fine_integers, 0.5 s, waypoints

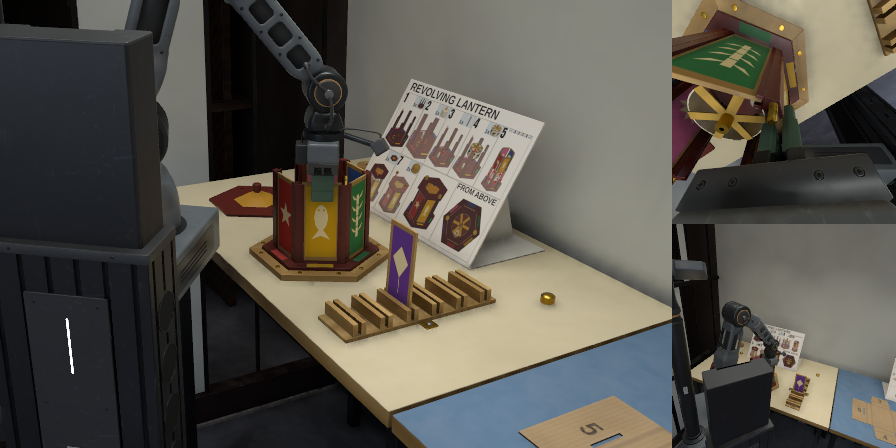R 166 -299 952, 0 0 -100, -99 -16 0, 3. Base. Camera -1200 -533 1449, 92 14 -37, 16 -99 2
16626,-29933,95179,23968,-20306,-40,294,0,0,0

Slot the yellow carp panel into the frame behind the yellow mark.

16625,-29942,94737,23871,-20408,-18,2994,-10,-1,-1
